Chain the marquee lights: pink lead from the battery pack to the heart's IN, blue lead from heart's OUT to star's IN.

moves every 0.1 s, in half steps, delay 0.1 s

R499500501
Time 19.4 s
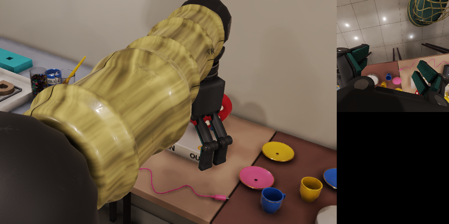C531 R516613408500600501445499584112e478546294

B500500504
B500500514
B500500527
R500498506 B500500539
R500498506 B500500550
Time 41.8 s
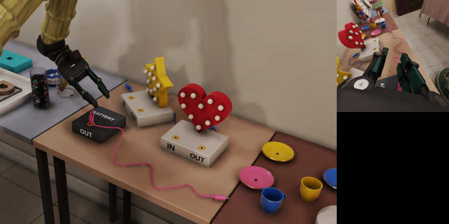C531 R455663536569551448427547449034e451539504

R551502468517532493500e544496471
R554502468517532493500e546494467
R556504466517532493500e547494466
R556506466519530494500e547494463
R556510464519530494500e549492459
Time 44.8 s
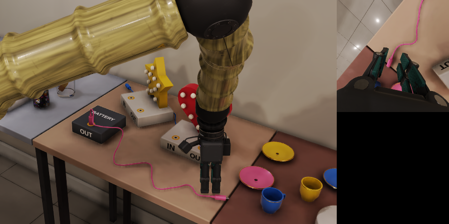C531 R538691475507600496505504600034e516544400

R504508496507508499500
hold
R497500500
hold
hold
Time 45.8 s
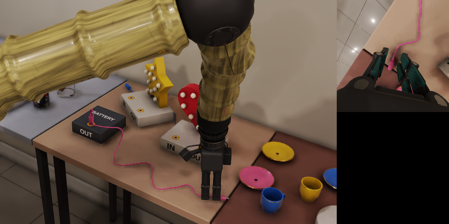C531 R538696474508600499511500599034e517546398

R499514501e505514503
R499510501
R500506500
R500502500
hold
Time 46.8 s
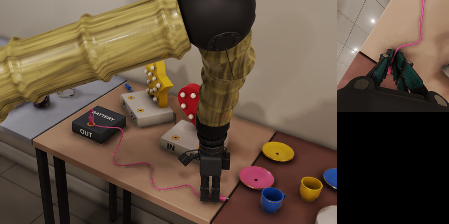C531 R538699475508600499512500599013e518548400

hold
R499496501493492501500
R497492500486482505500
R494488502480478505500
R493486504476474506500e498498540
R491486508474472507500e497500548
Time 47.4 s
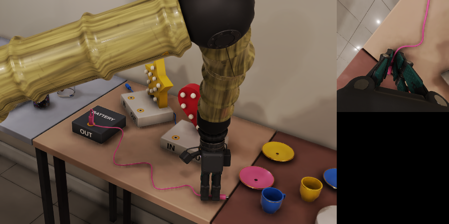C531 R538698475506599491501509600013e518548404

R488488511474472507500e494498556
R486488515474472504500e490494567
R482488516473472503500e487494573
R479488519474472504500
R477488523474472504500
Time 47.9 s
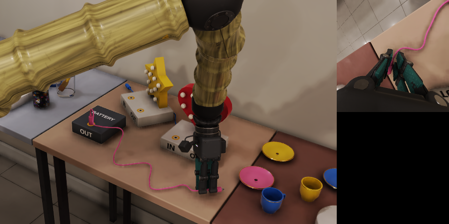C531 R535695478506595468474532591013e516547421

R476488527474472501500
R474488528474472501500
R471486531474472501500e471500579
R471486534474472501500
R471486537476472500500
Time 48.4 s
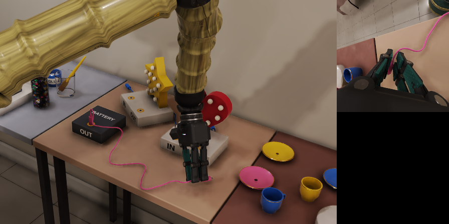C531 R528692485515584449450552570013e510546444

R469484538476472500500
R469484538474472501500e462504574
R471482539474470501500e462508571
R473482542476472503500
R476482543474472504500
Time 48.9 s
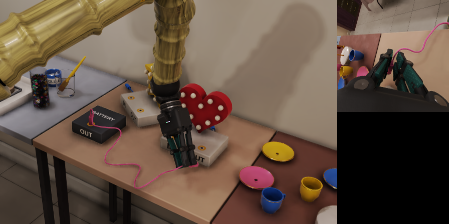C531 R520687495531571436434564539013e499547465

R476482543474472504500
R478482541474472504500
R482482543474472504500e459512553
R483482542474474504500e460512549
R485484540471474504500e460514549
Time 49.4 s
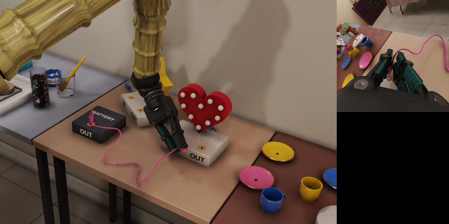C531 R514683507546556431425566504013e487549482

R486482542473474506500
R488486540473474506500
R491486538473474506500
R494486538471474507500
R494488538471476507500e468516531
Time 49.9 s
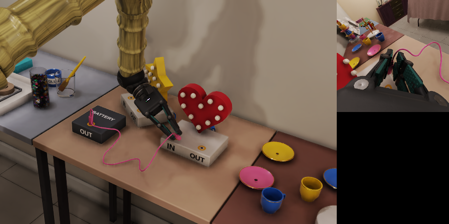C531 R511678518561541432425558468013e476553495

R494490535473476506500e470518529
R497492532470476505500e469514528
R498492531470476505500e469514528
R498494528470478505500e472514525
R501496526471478507500e473510521
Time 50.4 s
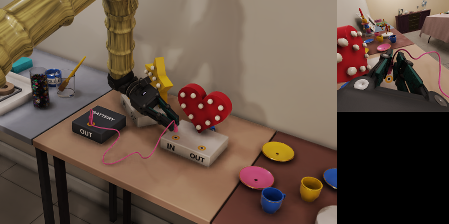C531 R510676529575525439434538435013e466558505

R504498523471478507500e476512518
R506500519470478505500e478512517
R508502515469478504500e481514517
R508502509471482504500
R510504505476486503500
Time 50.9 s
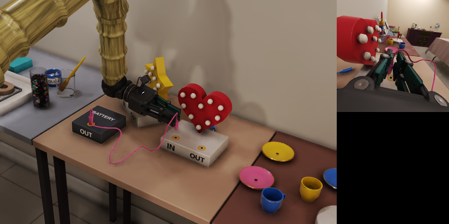C531 R512676534584515448446515417013e461561509

R508504500483490502500
R506502500489492502500
R501502499
hold
hold
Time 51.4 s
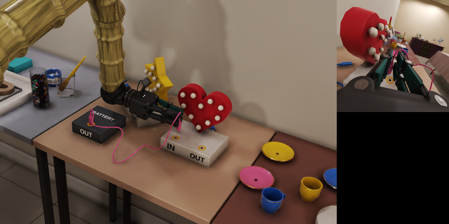C531 R514677534588510454454501411013e459562511

hold
R500498500
hold
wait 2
R493506493
R488510487
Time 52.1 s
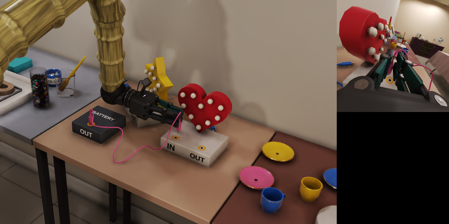C531 R514677534588510454454501411013e459562510

R491514490499500499500
R496514496
R499514499e506514500
R499512499
R499512499
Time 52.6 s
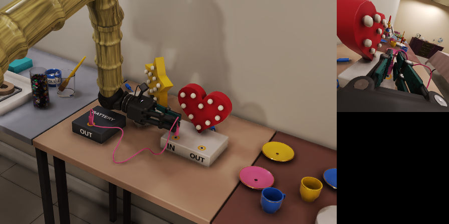C531 R512681532588509454454501411013e459566511

R499514501
R499520501
R501522499
R501520499
hold
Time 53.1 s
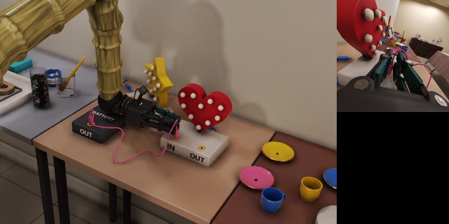C531 R512683532589508454454501411013e458568513

hold
hold
hold
R501506499
R501500499
R500498500
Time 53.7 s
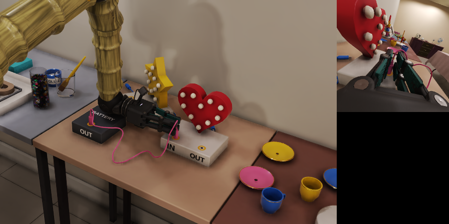C531 R512683532589508454454501411013e458568513

hold
hold
R500500500500500500521
hold
hold
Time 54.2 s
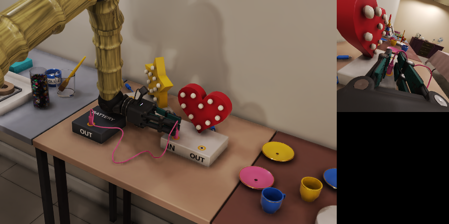C531 R512683532588509454454501411027e458568512

hold
hold
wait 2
R481494509507502507500e509486492
R463488522515506514500e511470485
R451486533520508517500e508466485
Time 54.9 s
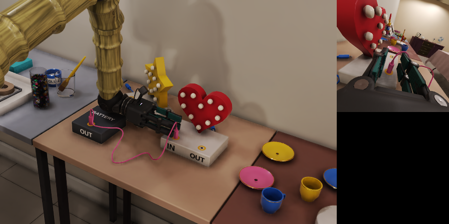C531 R510683533588512454454501411034e459566512

R444490545523510520500e508468485
R442494555524512521500e508478488
R444498561524514521500e508486491
R447498564526514520500e507492493
R447500566526514520500e506496495
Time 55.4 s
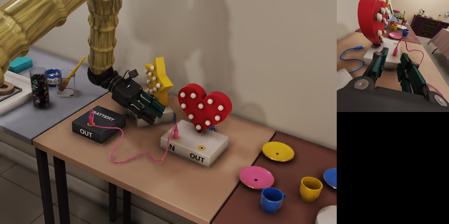C531 R495681546579538451444511418034e461560508

R448502571526512520500e504504499
R450502574526512520500e504506499
R453502574526514520500e503508500
R456502574526512520500e504512502
R460502576526512520500e507516502
